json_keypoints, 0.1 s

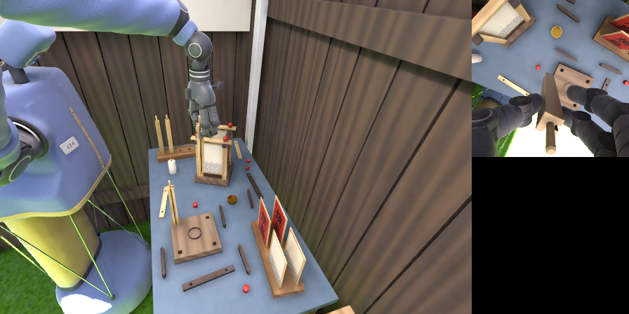R 645 -72 1213, 0 1 -100, 60 -80 -1, 21, tips 0 -20 178, 15 29 178, -15 17 179. Base. Camera 735 -776 1626, 4 80 -60, 100 -1 5
{"arm": {"points": [645.1, -72.7, 1333.4, 632.4, -55.9, 1213.6, 656.9, -88.2, 1213.3], "thumb": [0.0, -20.2, 177.5], "index": [15.2, 29.1, 178.0], "middle": [-15.2, 16.6, 179.2]}, "base": [0.0, 0.0, 0.000]}

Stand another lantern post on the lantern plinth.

{"arm": {"points": [654.3, -97.3, 1287.4, 646.5, -86.7, 1167.5, 662.1, -107.4, 1167.4], "thumb": [0.0, -14.8, 176.0], "index": [15.2, 29.2, 177.9], "middle": [-15.2, 7.1, 176.0]}}
